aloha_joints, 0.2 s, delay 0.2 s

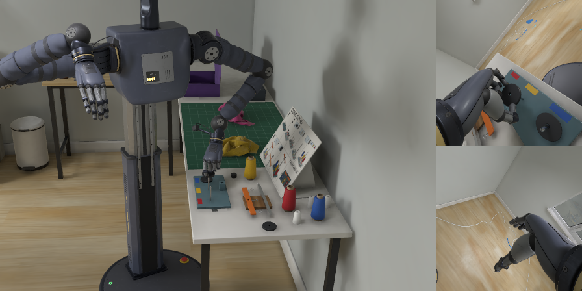R joints 88 78 -56 127 -98 91 -134, 439 -321 1359, 0 0 -100, 100 0 0, 96, tips 15 -12 123, 21 106 124, 4 106 125, -13 107 122, -28 104 102. L joints -17 68 -68 123 -40 -31 71, 145 208 871, -1 0 -100, -74 67 1, 31, tips 16 -15 109, 16 -78 108, 6 -45 63, -10 -43 56, -22 -42 51. Torso joints 903. Base. Camera 1841 -687 1903, -79 44 -42, 47 88 2
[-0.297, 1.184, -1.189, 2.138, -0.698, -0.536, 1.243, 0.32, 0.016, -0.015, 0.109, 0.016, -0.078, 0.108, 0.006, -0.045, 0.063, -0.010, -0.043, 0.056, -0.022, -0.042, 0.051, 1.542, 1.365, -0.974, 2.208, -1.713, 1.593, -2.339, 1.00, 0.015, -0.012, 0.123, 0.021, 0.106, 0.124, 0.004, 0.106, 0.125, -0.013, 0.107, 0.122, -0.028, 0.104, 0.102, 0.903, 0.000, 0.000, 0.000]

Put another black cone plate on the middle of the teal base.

[-0.289, 1.132, -1.179, 2.051, -0.703, -0.485, 1.253, 0.17, 0.017, -0.033, 0.104, 0.019, -0.061, 0.102, 0.006, -0.045, 0.063, -0.010, -0.043, 0.056, -0.021, -0.042, 0.051, 1.542, 1.366, -0.974, 2.208, -1.713, 1.593, -2.340, 1.00, 0.015, -0.012, 0.123, 0.021, 0.106, 0.124, 0.004, 0.106, 0.125, -0.013, 0.107, 0.122, -0.028, 0.104, 0.102, 0.903, 0.000, 0.000, 0.000]
